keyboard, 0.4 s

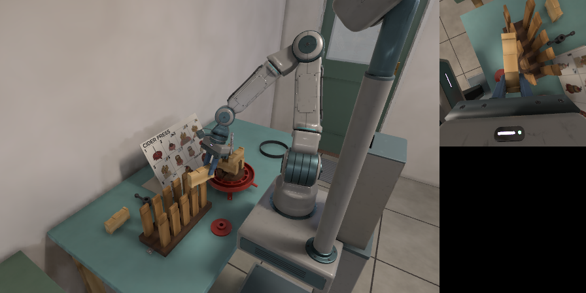R -37 618 824, -28 93 -24, -65 0 76, 26. Base. Camera 894, 1 53 85, 100 -1 0

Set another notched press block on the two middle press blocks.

> d36 r46 w79 e12 x25
